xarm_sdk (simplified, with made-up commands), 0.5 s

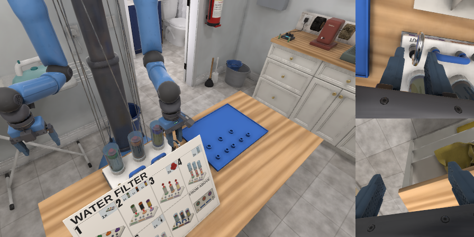R 351 -343 148, 0 0 -100, 0 100 0, 94. L 544 123 129, 17 2 -98, 15 -99 0, 32. Base. Camera 973 -104 727, -63 35 -70, 47 88 2
right.set_servo_cartesian([351.5, -343.2, 148.2, -179.9, 0.1, 179.9])
right.set_gripper_position(850)
left.set_servo_cartesian([544.4, 123.5, 129.1, 179.8, -10.0, 8.9])
left.set_gripper_position(289)
base.move(0.0, 0.0, 0.0)

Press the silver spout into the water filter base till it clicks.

right.set_servo_cartesian([351.1, -343.2, 148.2, -179.9, 0.1, 179.9])
left.set_servo_cartesian([532.2, 130.5, 180.6, 178.5, -10.9, 9.7])
left.set_gripper_position(632)
base.move(-0.1, 0.0, 0.0)
